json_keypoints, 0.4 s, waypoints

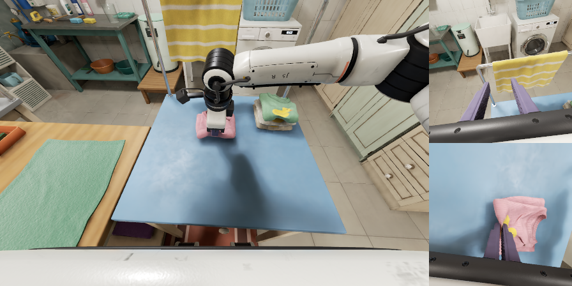R 498 -2 843, 27 3 -96, 96 -4 27, 5. L 657 153 1207, 81 -4 -58, -5 -100 0, 50. Base. Head 0 52. Camera 145 0 1228, 61 0 -79, 0 -100 0
{"right": {"points": [466.4, -5.1, 958.9, 486.3, -1.0, 839.9, 510.5, -2.1, 846.6]}, "left": {"points": [559.3, 158.1, 1276.2, 655.3, 118.3, 1206.7, 658.8, 188.3, 1206.8]}, "base": [0.0, 0.0, 0.000], "head": [0.001, 0.909]}

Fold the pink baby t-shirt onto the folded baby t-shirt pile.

{"right": {"points": [464.3, -4.6, 986.4, 499.7, -2.4, 870.9, 524.5, -3.4, 881.7]}, "left": {"points": [559.4, 157.9, 1276.0, 655.4, 118.2, 1206.5, 658.9, 188.2, 1206.7]}}
